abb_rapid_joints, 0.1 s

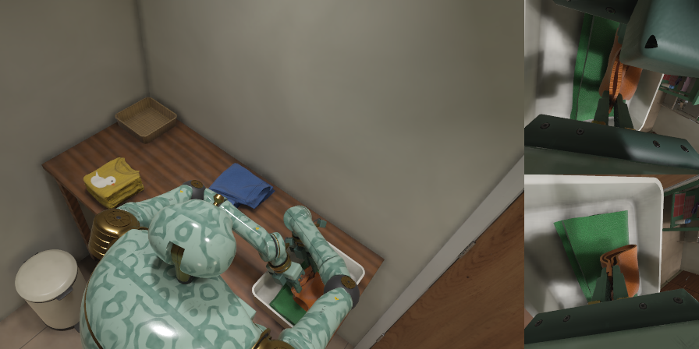R joints 78 8 -91 68 114 -139 -65, 512 -128 78, -4 -52 -86, 1 -86 52, 7. L joints 73 10 -93 97 73 -65 112, 415 -125 78, 14 -51 -85, 1 -85 52, 10. Torso joints 320. Base. Camera -161 -282 1249, 57 34 -75, 61 -78 10
T_ROB_R: MoveAbsJ [78.3,8.1,-90.5,68.3,114.3,-139.5,-65.3], vmax, fine, tool0;
T_ROB_R: g_MoveTo 6.9;
T_ROB_L: MoveAbsJ [72.8,9.9,-92.9,97.0,73.0,-64.5,112.2], vmax, fine, tool0;
T_ROB_L: g_MoveTo 9.7;
Set_torso [320.1];
Set_base [0.0,0.0,0.0];

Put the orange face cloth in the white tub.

T_ROB_R: MoveAbsJ [77.0,5.5,-90.3,65.2,111.9,-138.4,-66.3], vmax, fine, tool0;
T_ROB_R: g_MoveTo 5.2;
T_ROB_L: MoveAbsJ [71.5,12.2,-93.2,98.3,71.2,-63.2,111.1], vmax, fine, tool0;
T_ROB_L: g_MoveTo 8.1;
Set_base [0.1,-0.2,0.0];
